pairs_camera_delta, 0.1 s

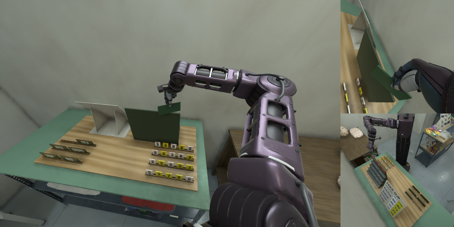R -4 -46 567, 4 81 59, -37 -54 76, 0, tips 13 34 105, 20 47 105, 6 46 105, -9 36 47, -18 35 43. Base. Camera 683, 0 -78 -63

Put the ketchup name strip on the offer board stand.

position x=-1 y=-15 z=+37 rotation rx=-4.0 ry=+13.6 rz=+10.3 thumb thumb_x=+1 thumb_y=+10 thumb_z=-3 index index_x=-1 index_y=-5 index_z=-2 middle middle_x=-1 middle_y=-5 middle_z=-2 ring ring_x=+0 ring_y=+0 ring_z=+0 little little_x=+0 little_y=+0 little_z=+0 | base forward=+0 left=+0 turn_left=+0.0
